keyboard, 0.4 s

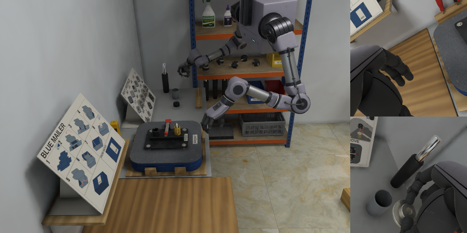R -3 943 2080, -3 100 4, -67 -5 74, 9, tips 15 29 108, 22 61 110, 5 45 63, -12 42 56, -28 39 51. L 123 821 1219, 0 100 0, 98 0 21, 60, tips 15 -9 125, 24 -85 126, 5 -85 125, -14 -85 122, -36 -85 110. Base. Camera 1143, -4 52 85, 100 7 0

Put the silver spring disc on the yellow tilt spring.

R> a5 r30 s54 x9 L> x1
